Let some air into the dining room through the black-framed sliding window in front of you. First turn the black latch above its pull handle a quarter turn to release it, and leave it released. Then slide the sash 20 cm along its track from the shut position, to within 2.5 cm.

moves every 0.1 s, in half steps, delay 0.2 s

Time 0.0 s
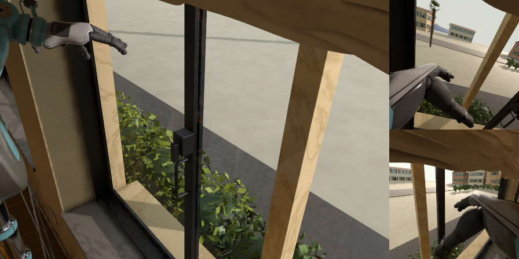C530 R450559448546567559589469467096t515488623i521606624m504606625e401577368 L382578527574555462453502412096t515512623i521394624m504394625e295558583

hold
R508510503502502502500t500506501i500494501m500494500
R521526505507504505500t500511501i500489501m500488500
R539552507511508511500t500511501i500488501m500488500
R558578509514514514500t500512500i500488500m500488500
R566598507516520516500t500502500i500499500m500499500
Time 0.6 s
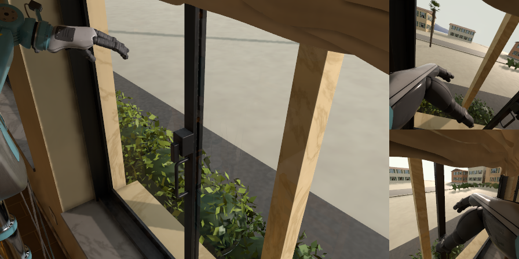C530 R452562448545566560589472464087t515496624i521597626m504598625e403578368 L382578527574555462453502412096t515512623i521394624m504394625e295558583

R567608503517522518500t500511501i500494501m500497500
R562612498517524518500t500503500i500498500m500497500e564646558
R557620490517526518500t500504500m500495500e533638550
R550624479514530516500i500499499m500495500e502620534
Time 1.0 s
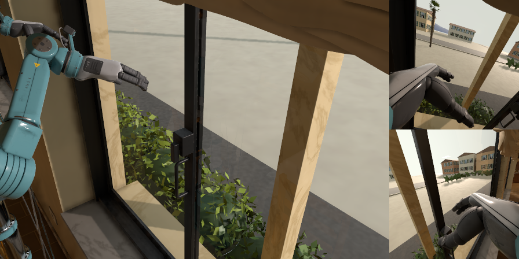C530 R466582450545564562586488450071t515505625i521590626m504592625e414596374 L382578527574555462453502412096t515512623i521394624m504394625e295558583

R543622472512530515500t500506500i500498500m500497500e483606520
R536622467509530509500t501519498i500489499m500494499e465600511
R529624462509530505500t500503500i500497500m500498500e448596503
R521624461513526494500t500494500i500502500m500501500e423604498
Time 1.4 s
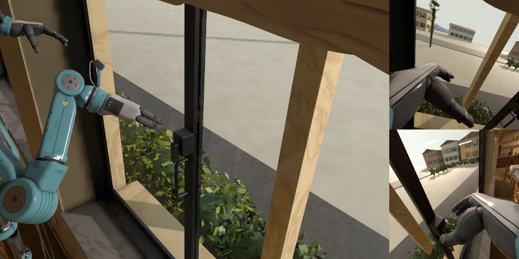C530 R476608446550563559574504433062t515510625i521586626m504586625e417623382 L382578527574555462453501412096t515512623i521394624m504394625e295558583

R513624462516518484500e393610496
R507602473518506471500e378600496
R503564492521492463500e381576500
R501532506518486465500e410550504
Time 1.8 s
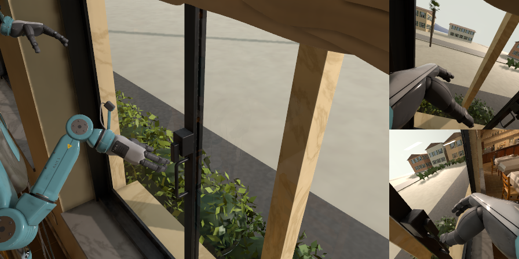C530 R481633438562554557564507423062t515509625i521586626m504586625e401645382 L382578527574555461453501412096t515512623i521394624m504394625e295558583

R499512510513486474500e444528505
R501502510508490483500e472514504
R501500506505496491500
hold
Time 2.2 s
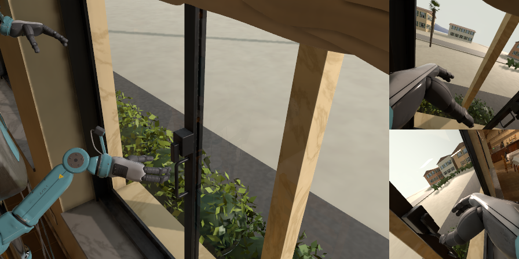C530 R481639439566532568572501430064t515507625i521586626m504586625e382657383 L382579527574555462453501412096t515512623i521394624m504394625e295558583

hold
hold
R513498510500498500500
R527498521
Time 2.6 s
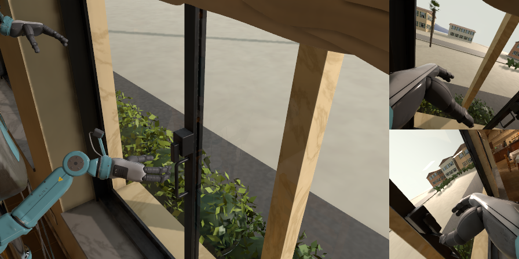C530 R481639440566530569572500431064t515507625i521586626m504586625e381658383 L382578527574555462453502412096t515512623i521394624m504394625e295558583

R538496531
R543496535e548498528
R541496533e544496526
R534500526e535498522
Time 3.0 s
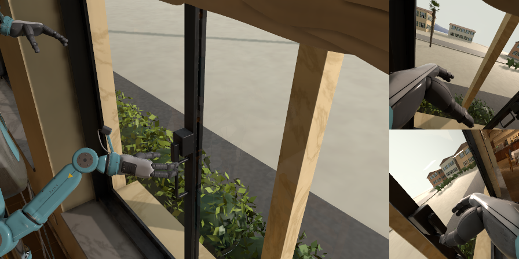C530 R487638445566530569573500431064t515507625i521586626m504586625e386658386 L382578527574555462453502412096t515512623i521394624m504394625e295558583

R524504515e522500515
R519506504e511498507
R515508494e504496499
R514510486e501496494
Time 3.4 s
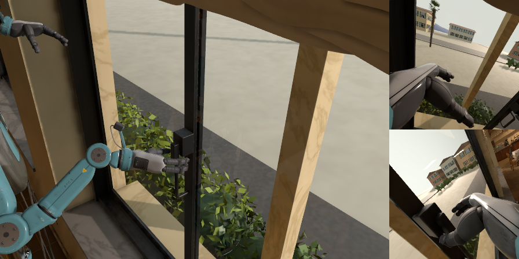C530 R494638449566530569573500431064t515507625i521586626m504586625e394657391 L382579527574555462453502412096t515512623i521394624m504394625e295558583

R515508480e501496492
R519504477e503492490
R523500473t499502500e504488487
R524496469t499503500e508484485
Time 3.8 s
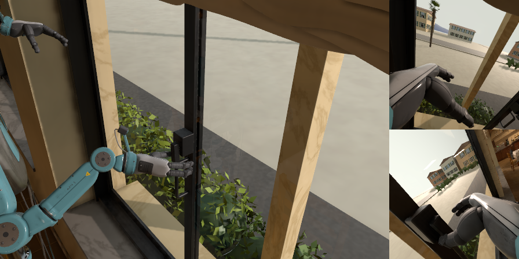C530 R497640447565530570573500432066t516505624i521586626m504586625e395657390 L382578527574555462453502412096t515512623i521394624m504394625e295558583

R524490469t500505500e510480485
R524482471t500505500e514478484
R521478475t501505500e514478486
R516476482t502505500e515482488
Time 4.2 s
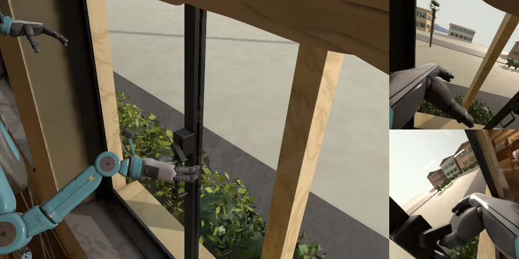C530 R502639441565530569573500431066t514505624i521586626m504586625e396653387 L382578527574555462453502412096t515512623i521394624m504394625e295558583

R510478487e511484490
R505482493t503504500e507490495
Re504494497
Rt506503501
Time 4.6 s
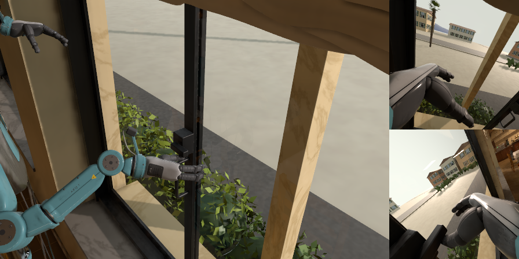C530 R505635437565530569573500431064t512508624i521586626m504586625e399650385 L382578527574555462453501412096t515512623i521394624m504394625e295558583

Rt508503501
Rt509503501
R498496500t507505501i500498500m500497500
R488508504t506505500i500496500m500495500
R475522507t505505500i500496500m500495500
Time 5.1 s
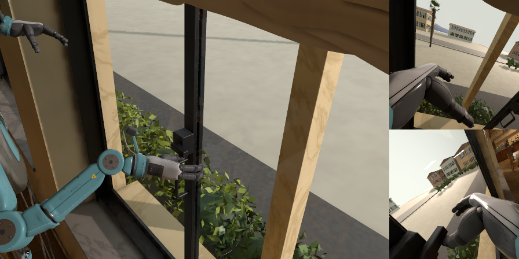C530 R505634437566530569573499431064t510507624i521586626m504586625e399649384 L382578527574555462453502412096t515512623i521394624m504394625e295558583

R460540519t503504500i500495500m500495500
R452554531t500504500i500495500m500495500e456540518
R453562541t500504500i500495500m500495500e455544526
R458566546t500504500i500495500m500495500e456544532
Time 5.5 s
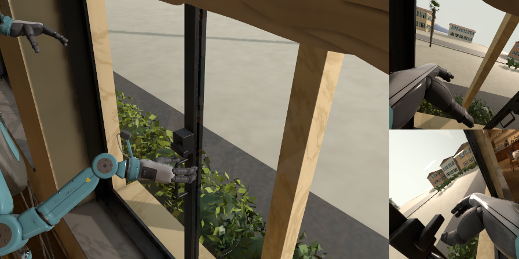C530 R499640440566530569573500431053t515512624i521581626m504580625e394653386 L382578527574555462453502412096t515512623i521394624m504394625e295558583

R468566545500498500500t500504500i500495500m500495500
R477564539t500504500i500495500m500495500
R494556531t500504500i500494500m500495500
R507548525t500504500i500494500m500495500
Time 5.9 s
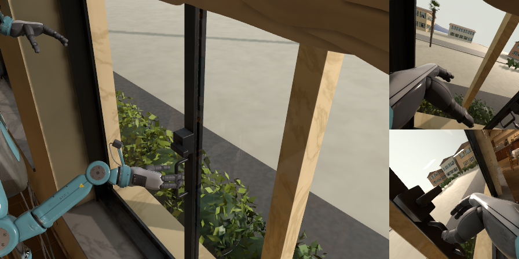C530 R491653449565530570573500432042t515517624i521575626m504574625e385662392 L382578527574555462453501412096t515512623i521394624m504394625e295558583

R517534524t500504500i500494500m500495500
R519522522t500504500i500494500m500495500
R517510518t500504500i500494500m500495500
R511504511t500504500i500494500m500495500
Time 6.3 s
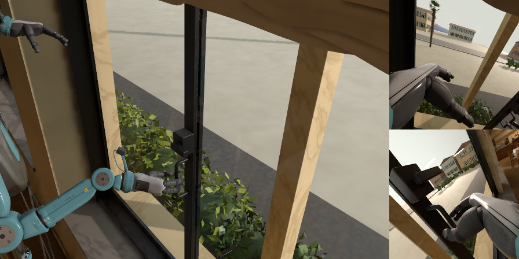C530 R492662454565529570573500432031t515522624i521568626m504568625e383667400 L382578527574555462453502412096t515512623i521394624m504394625e295558583

R507500505t500504500i500494500m500495500
Rt500505500i500494500m500495500
R500500500t500505500i500494500m500495500
Rt500505500i500494500m500495500
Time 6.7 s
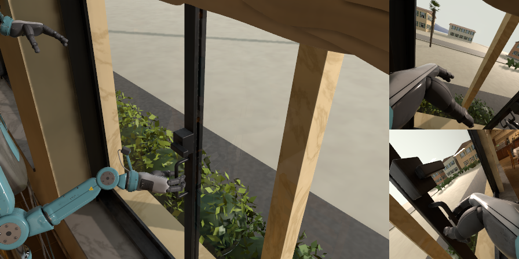C530 R495663456565530570573500432020t515526624i521560626m504562625e385667403 L382578527574555462453502412096t515512623i521394624m504394625e295558583

Rt500505500i500493500m500495500
Rt500505500m500495500
Rt500505500i500497499m500495500
R495500507500498500500t500505500i500497498m500495500
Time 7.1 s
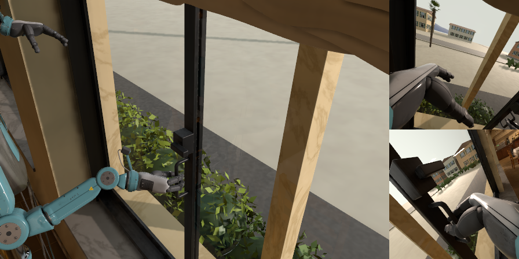C530 R495663456565530570573500432009t516532624i521555627m504556625e385667403 L382578527574555462453502412096t515512623i521394624m504394625e295558583

R488500514500496500500t499505500m500497500e499496492
R475500527500492500500t499505500
R463500543500488500500t500505500
R450500561500484500500t500501499i499490497
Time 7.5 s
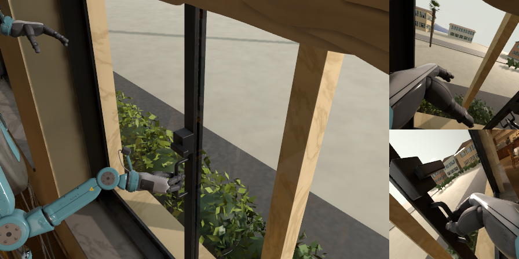C530 R494663456564530571574500433002t515538625i522558628m504552626e385667402 L382578526574555462453502412096t515512623i521394624m504394625e295558583

R438500577500482500500t501508497i498481495m500493497
R429500588500478500500t502518491i497473490m500489494e481510509
R425500593500478500500t504528486i496467486m501486492e483508508
R427500590500478500500t503525487i496469486m501486492e485508510
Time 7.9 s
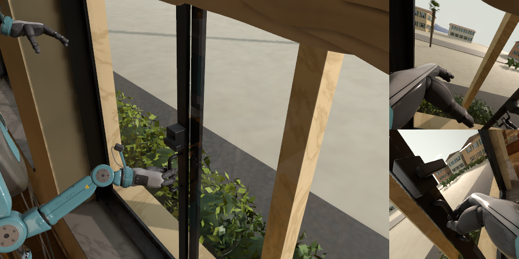C530 R486663466557530577580500440000t516544623i522559628m504553627e383667402 L382579526574555462453502412096t515512623i521394624m504394625e295558583

R426498584500476500500e485508512
R428498580500476498500e487508512
R431498576500478498500m497491495e490508513
R438498569500482500500e494508513
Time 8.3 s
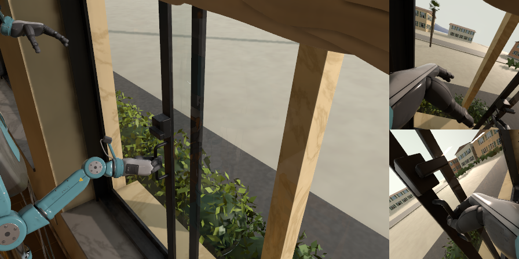C530 R473663482544530584589500453000t517547622i522555627m508548624e381669403 L382579526574555462453502412096t515512623i521394624m504394625e295558583

R447498557500486500500e494506513
R457498544500488500500
R468498530500490498500
R476498517
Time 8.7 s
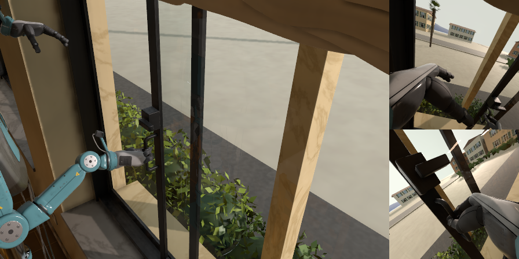C530 R463663494535530589593500464000t516547622i522554627m504548624e380670406 L382578527574555462453501412096t515512623i521394624m504394625e295558583

hold
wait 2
R490498501t501517492i497480492m500494497
R492498499t500505498i499494498m500498499
R494498497500500500500t500499500i499500500m500501500
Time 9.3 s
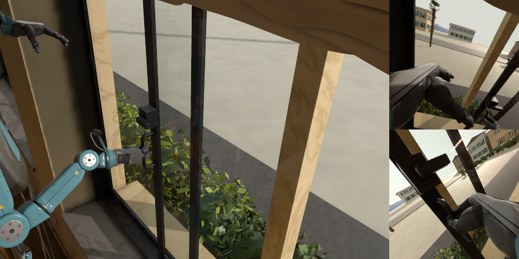C530 R461663497532530590594500467000t516547622i522554627m504548624e380670407 L382579527574555462453501412096t515512623i521394624m504394625e295558583

R495498495t500499500i498501500
R495498491t500498500i499501500m500502500
R494500485t500498500i499500499m500502499
R490500469t499492500i499506499m500508499
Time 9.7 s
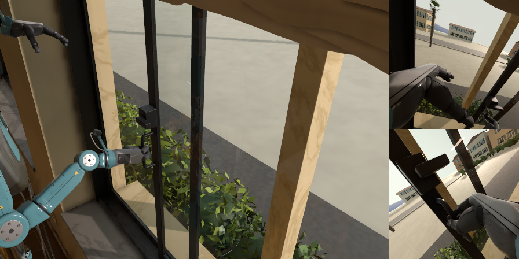C530 R461663497531530590594501467000t516545622i523558628m504550625e380670406 L382579527574555462453501412096t515512623i521394624m504394625e295558583

R484500452t499482501i500513498m500513498
R477500430t499474501i500518497m501516497
R471498417t499473500i499519496m501519497e461470420
R471500415t500480500i499515499m500518500e457464419
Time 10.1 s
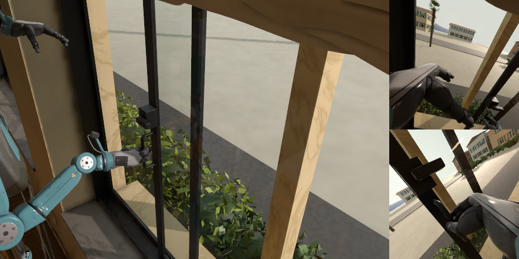C530 R459663492532530590594500467012t516536623i522563626m504562626e377669401 L382579527574555461453501412096t515512623i521394624m504394625e295558583

R472500423t500489500i499510501m500512501e454460425
R477500436t500497501e458466443
R484498452i500501501
R490500469
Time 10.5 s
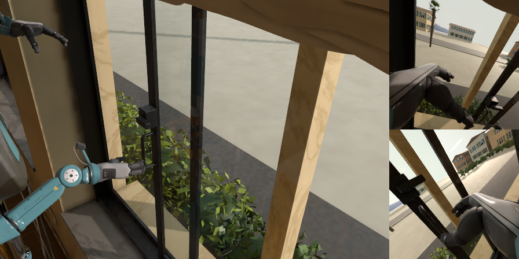C530 R453663474532530590594500467058t515510624i521583624m504582624e368662385 L382579527574555461453501412096t515512623i521394624m504394625e295558583

R494500483
R497502492
hold
hold
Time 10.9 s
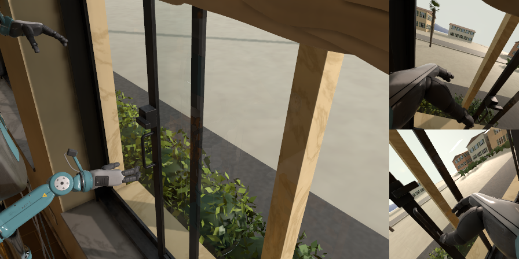C530 R450663467532530590594500467060t515509624i521585625m504584625e363657379 L382578527574555462453502412096t515512623i521394624m504394625e295558583

hold
hold
hold
hold
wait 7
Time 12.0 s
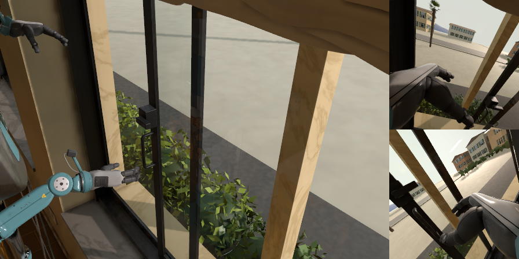C530 R450663467532530590594500467060t515509624i521584625m504584625e363657379 L382578527574555462453502412096t515512623i521394624m504394625e295558583

hold
hold
hold
hold
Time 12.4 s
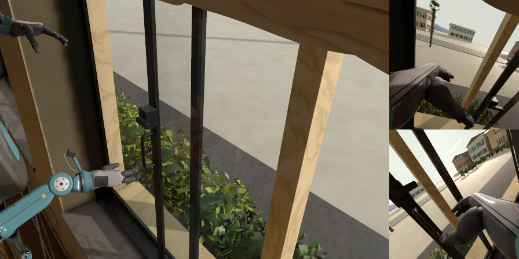C530 R450663467532530590594500467060t515509624i521584625m504584625e363657379 L382578527574555462453502412096t515512623i521394624m504394625e295558583

done
